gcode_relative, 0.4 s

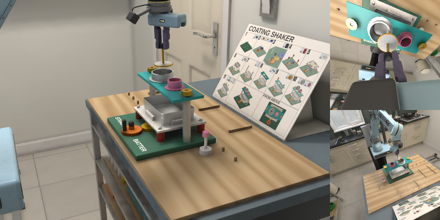R 610 88 1135, 1 0 -100, 50 -87 0, 14. Camera 201 -891 1367, 36 85 -38, 92 -40 -2

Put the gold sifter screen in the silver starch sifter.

G91 G1 X7.1 Y24.7 Z-8.7 A0.0 B0.0 C0.0 S0.0
